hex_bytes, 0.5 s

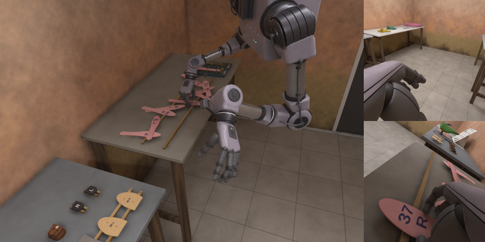R -19 815 1306, 5 100 -5, -50 -2 -87, 21, tips 15 22 109, 23 73 110, 5 44 67, -12 41 60, -27 39 55. L 33 575 557, -55 79 -28, -39 5 92, 96, tips 15 12 123, 26 -105 124, 5 -106 125, -16 -106 122, -40 -102 103. Base. Camera 1628, -5 58 81, 100 9 0

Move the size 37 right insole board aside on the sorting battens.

7FB8008228047FC7F9C007F17A58127FF8448108008008427FE7F98317FD7F8825800800800800800800000800800800800800800800800800800800800800800800800800800
